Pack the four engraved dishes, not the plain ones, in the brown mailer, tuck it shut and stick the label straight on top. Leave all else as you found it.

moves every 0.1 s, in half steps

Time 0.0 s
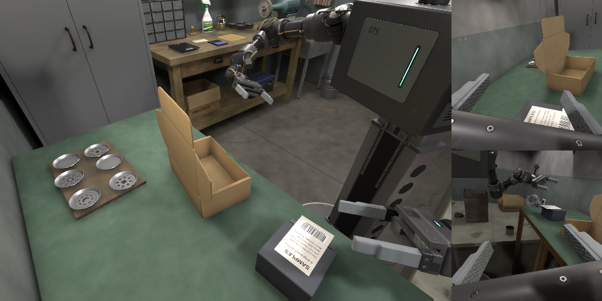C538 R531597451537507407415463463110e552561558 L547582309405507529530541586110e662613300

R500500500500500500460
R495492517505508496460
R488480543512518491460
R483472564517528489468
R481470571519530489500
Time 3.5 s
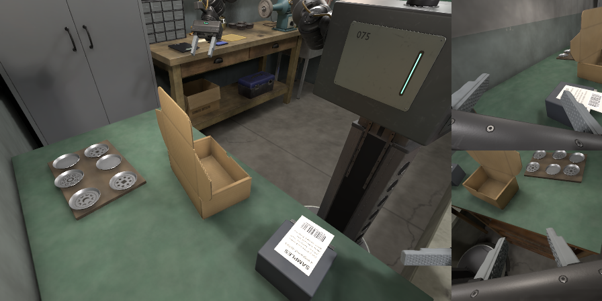C538 R473567479480569431404500528059e554505550 L568582281400507502504541591110e679613304

B530502572
B528502566
L503500501 B524502557
B519501543
R502498506 B512501528
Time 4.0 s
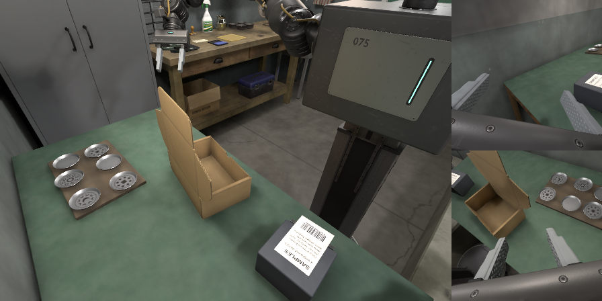C538 R453567438495570428400500507059e516505523 L587582264402507481486541590110e692613311

L501496504 B506500514
R503498508 L500498504
L500498504
hold
hold
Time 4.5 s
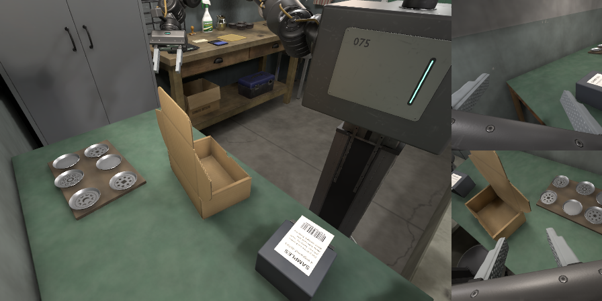C538 R453567437496569428400500506059e513505520 L588582264402507480484541590110e693613312

hold
R500500500
hold
hold
hold
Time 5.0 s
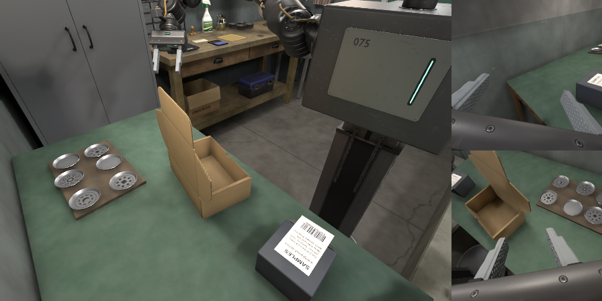C538 R453567437496569428400500506059e513505520 L588582264402507480484541590110e693613312

R468518478500502500531 L453508494506508487460
R437536457500506500500 L408514493511514477460
R418552440499508498500 L379512502514518469460
R418556440497508499500 L379508519514516467463
R427552441498508501500 L391494540512516468500e391442384
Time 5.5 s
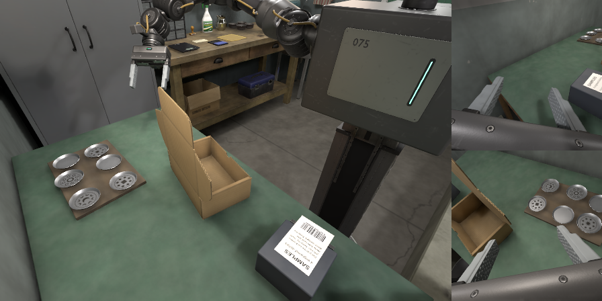C538 R437577425493569428401501511090e497514513 L564584265404529493503533594070e679604288

R437548440499508503500 L404486559511516472500e383440402
R445550431499506503500 L412480573511516472500e387420407
R449556425498506501500 L414478580511514472500e397400412
R454560421498508501500 L418476585510514475500e400392424
R462560420500508500500 L425476591511514477500e394388439
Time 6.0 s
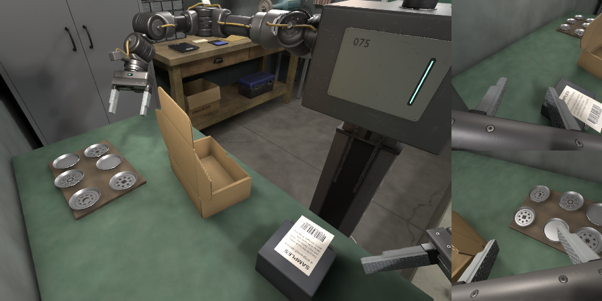C538 R424591407488568427401500517090e480541501 L543579284413549508521522595060e652583266

R474556418501506502500 L431474596511514477500e387388454
R484556414501506502500 L434474599511514477500e384386468
R492560415498506501500 L436474598510512479500e386386484
R501562416498508501500 L436474598508512480500e392388495
R513560419498508501500 L436472598508510482500e393392510
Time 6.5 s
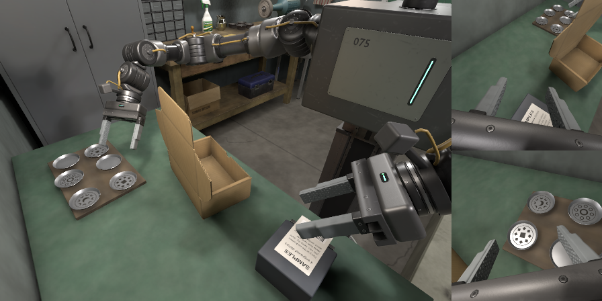C538 R421606386484567428402500522090e472564484 L526573309425563521534509594060e624556259

R521556424498506501500 L436472598508510482500e386412527
R518536451500504500500e500528477 L435470596507510485500e387428539
Re501512491 L439472589505510485500e401430543
L462482559e441450530
L486490524501502497500e479478512
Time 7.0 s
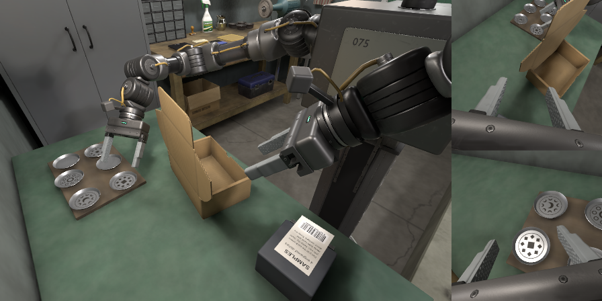C538 R423613378482567428403500524090e471571477 L512567329435570529541501591060e599536267

R502498499 Le502494499
hold
hold
hold
hold
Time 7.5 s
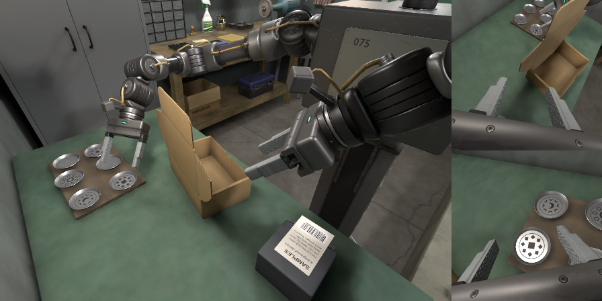C538 R423613377482567428403500524090e471571477 L512567328434570529541500591060e599535267

hold
L502498499
R501500502
R501500502
L499500503
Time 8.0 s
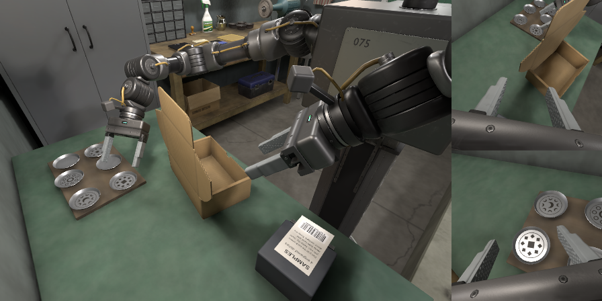C538 R423613378482567428403500524090e471571477 L512567328434569529541500591060e599535267

hold
hold
R498534490
R496568482498500501500
R496576482
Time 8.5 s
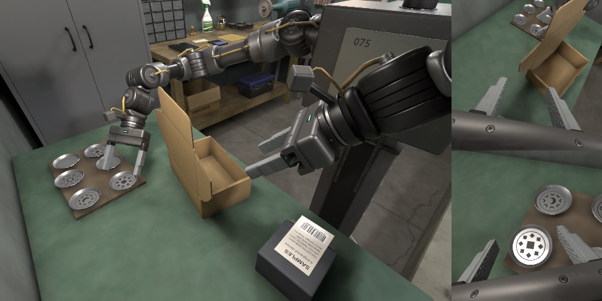C538 R423621375482567428403500524090e472574475 L512567329434569529541500591060e599535267

R495552487
R497528492
R502514495501500502500
hold
hold
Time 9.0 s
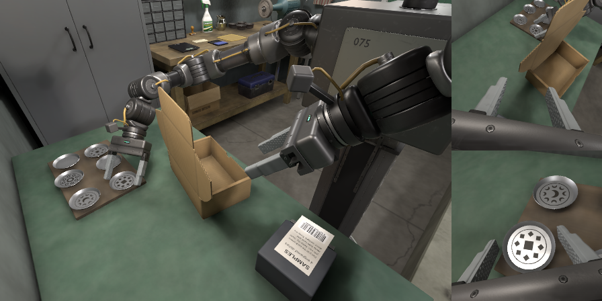C538 R423627374482567428403500524090e473578473 L512567329434569529541500591060e599535267

hold
R498500501500500500480
hold
R500500500
hold
hold
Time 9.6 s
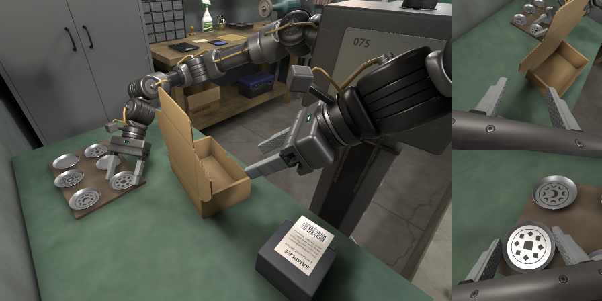C538 R422627374482567428403500524076e473578473 L512567329434569529541500591060e599535267

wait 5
R501500497
hold
hold
hold
R502474499500498500500
R503444501500496500500
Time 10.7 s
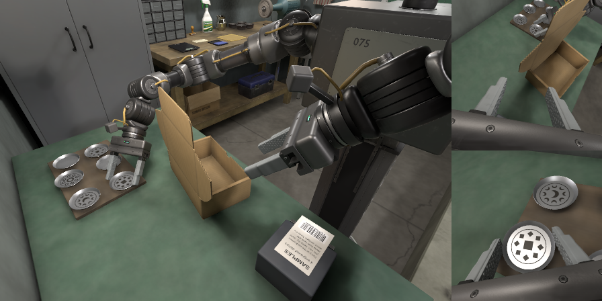C538 R423626373482567428403500523076e472578473 L512567329434569529541500591060e599535267

R503408503500488500500
R508390505500480500500
R510380511500474500500
R514382516500474500500
R518384525500476500500
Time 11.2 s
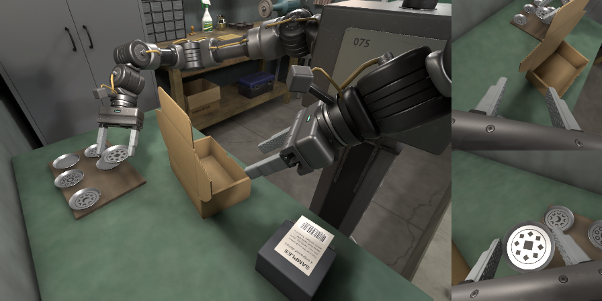C538 R425599376494567426400499508076e467564473 L512567329434569529541500591060e599535267

R523388534500478500500e488430513
R530392547500478500500e497420531
R536400557499478498500e504420541
R546412568499478498500e516424556
R554428578502480499500e530436564
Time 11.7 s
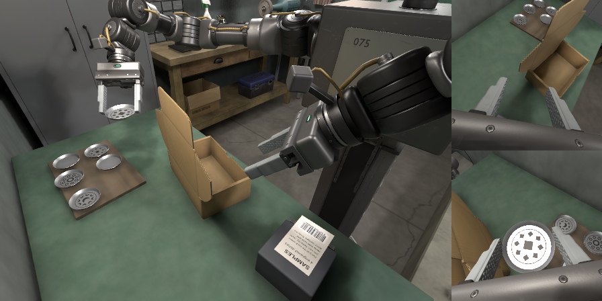C538 R433574388508567426401499489076e468546482 L512567329434569529541500591060e599535267

R565450585500482500500
R577468587500482500500
R589492580499482498500
R595512567499482498500
R603534543501484497500
